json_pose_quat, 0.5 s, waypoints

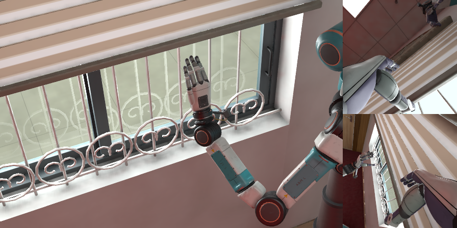R 275 -64 1773, 0 0 -100, 100 0 0, 93, tips 15 -10 122, 21 103 119, 4 105 123, -13 105 119, -28 101 98. L 532 150 1536, 67 -66 36, 25 -25 -93, 93, tips 15 10 122, 21 -103 119, 4 -105 123, -13 -105 119, -28 -102 98. Camera -16 1548 2674, 31 -68 -66, -92 -38 -4
{"right": {"position": [0.275, -0.064, 1.773], "rotation": [0.001, -0.707, -0.708, 0.000], "gripper": 0.093, "thumb": [0.015, -0.010, 0.122], "index": [0.021, 0.103, 0.119], "middle": [0.004, 0.105, 0.123], "ring": [-0.013, 0.105, 0.119], "little": [-0.028, 0.101, 0.098]}, "left": {"position": [0.532, 0.150, 1.536], "rotation": [0.317, -0.220, 0.523, -0.760], "gripper": 0.093, "thumb": [0.015, 0.010, 0.122], "index": [0.021, -0.103, 0.119], "middle": [0.004, -0.105, 0.123], "ring": [-0.013, -0.105, 0.119], "little": [-0.028, -0.102, 0.098]}}

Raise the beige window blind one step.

{"done": true}
